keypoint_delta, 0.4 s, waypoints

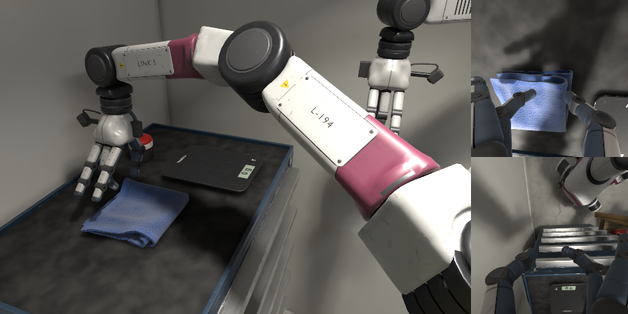R 308 312 709, 0 100 0, -32 0 -95, 40, tips 0 -30 145, 23 102 129, 0 28 146, -23 102 129. L -238 403 643, -4 100 -8, 40 8 91, 44, tips 0 32 145, 23 -100 132, 0 -29 146, -23 -102 129. Camera 1425, 0 48 88, 100 0 0

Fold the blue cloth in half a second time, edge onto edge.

R500500500502500504499500496t500500500i500500500m500501500r500500500 L509505521500498495512503518t500492500i500498497m500506500r500500501
